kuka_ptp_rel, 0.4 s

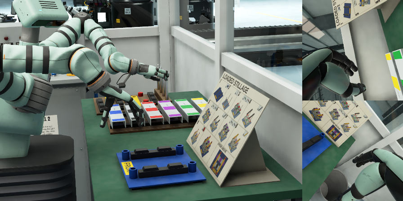R joints 77 147 -66 131 132 -55 21, 334 -445 245, -1 0 -100, 100 0 -1, 81, tips 13 -10 103, 18 89 104, 3 90 105. L joints 124 79 -121 132 30 -73 81, 565 240 205, 70 48 -53, -67 69 -26, 28, tips 12 -19 105, 18 -59 105, 4 -60 106. Torso joints 191. Base. Camera 227 -1733 648, 14 96 -26, 99 -15 -3

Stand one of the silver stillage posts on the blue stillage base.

R: PTP_REL {A1 0.13, A2 0.15, A3 0.25, A4 -0.10, A5 0.40, A6 -0.32, A7 -0.05}
L: PTP_REL {A1 -8.98, A2 10.63, A3 -2.69, A4 -4.76, A5 -23.99, A6 12.21, A7 -9.31}
L: GRIP(28.4)
SET_torso({t1 -1.4})
